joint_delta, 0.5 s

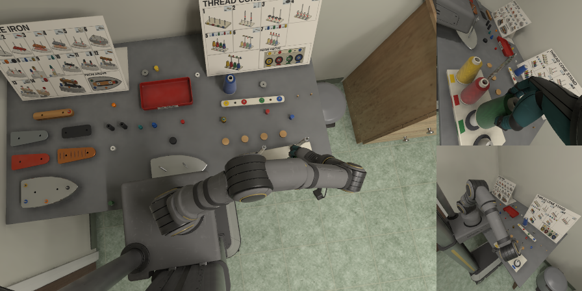R joints 72 40 -21 87 43 83 -140, 161 -396 164, 0 0 -100, 84 54 0, 36, tips 12 13 104, 18 62 105, 3 62 106. Torso joints 595. Base. Camera 64 -116 1095, 19 -3 -98, -15 -99 0

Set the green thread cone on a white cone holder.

R498565498507532452452485t502517497i499489498m500494498
